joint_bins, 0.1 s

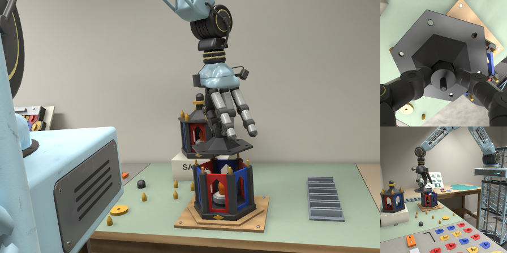R joints -9 50 -36 91 33 52 109, 756 -202 215, -3 -2 -100, -85 -53 4, 25, tips 0 -26 175, 30 108 171, 0 22 177, -30 108 170. Torso joints 677. Camera -205 -253 423, 97 13 -20, 12 -99 -8

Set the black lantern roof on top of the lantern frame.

128 126 128 131 128 126 127 17 128 128 128 128 128 128 128 128 128 128 128 128 128
